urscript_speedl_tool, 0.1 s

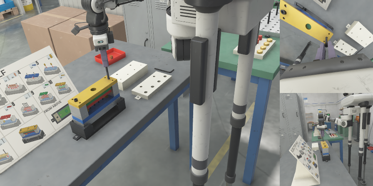R -177 478 933, 0 100 0, -13 0 99, 12. Base. Camera 698, -6 56 83, 99 10 0

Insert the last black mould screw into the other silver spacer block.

speedl(in_tool([0.002, 0.004, 0.114, 0.00, 0.00, 0.00]), a=5)
rq_move(255)
set_base([0.000, 0.000, 0.00])
